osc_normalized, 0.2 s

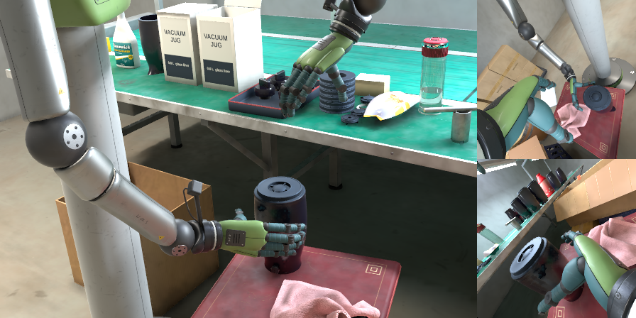R 399 -22 593, 36 90 -26, 93 -38 -1, 96, tips 15 -31 112, 21 126 111, 4 125 113, -13 125 110, -30 121 88. L 495 -19 857, -1 -1 -100, 84 55 -1, 96, tips 15 17 120, 21 -107 124, 4 -112 123, -13 -112 119, -28 -109 99. Camera 567 -1081 1244, -19 89 -42, 98 18 -7

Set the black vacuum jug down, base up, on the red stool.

[-0.077, -0.204, 0.078, 0.000, 0.000, 0.000, -1.00, 0.000, 0.000, 0.000, 0.000, 0.000, 0.000, 0.000, 0.000, 0.000, 0.000, 0.000, 0.000, 0.000, 0.000, 0.000, 0.000, 0.000, 0.000, 0.000, 0.000, 0.000, -0.99, 0.000, 0.000, 0.000, 0.000, 0.000, 0.000, 0.000, 0.000, 0.000, 0.000, 0.000, 0.000, 0.000, 0.000, 0.000]
